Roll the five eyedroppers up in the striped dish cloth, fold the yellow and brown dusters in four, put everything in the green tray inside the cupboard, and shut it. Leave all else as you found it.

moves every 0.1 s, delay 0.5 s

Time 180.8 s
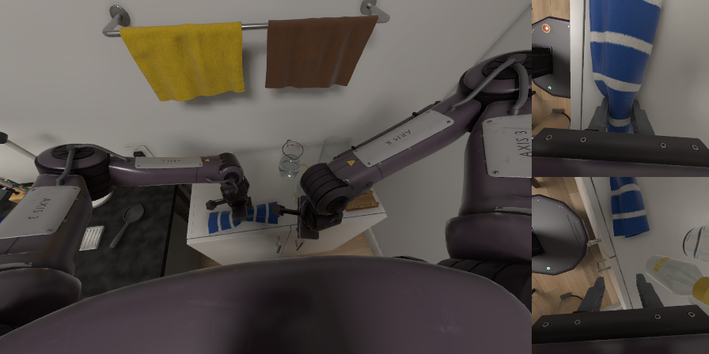C558 R526643299497597526507475596048e585539310 L474671314500600500481500598030e411569296

hold
hold
L499494499
L499487500501500500500
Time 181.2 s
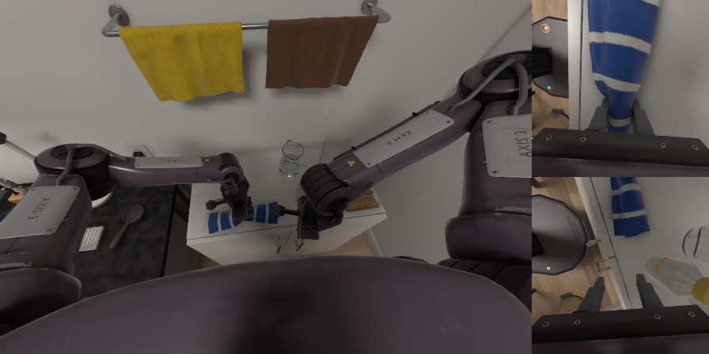C558 R526643298497597526507475596048e585539310 L474671314500600500481500598030e411569296

L499484502502501500508
L500484503502501500500
L499485506503500501500e500489503
L497487510504500501500
L495489519506501501500
L493491527508501501500
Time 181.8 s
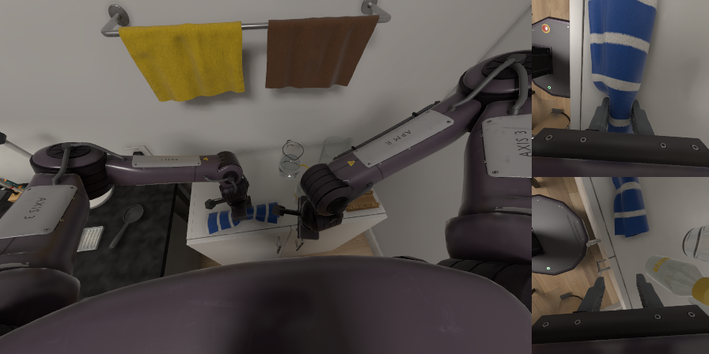C558 R526643298497597526507475596048e585539310 L474669314500600500481499598030e410568295

L491493532508500502500
L491495533508500502500
L492496533507501501500
L492496533507501501500e502494502
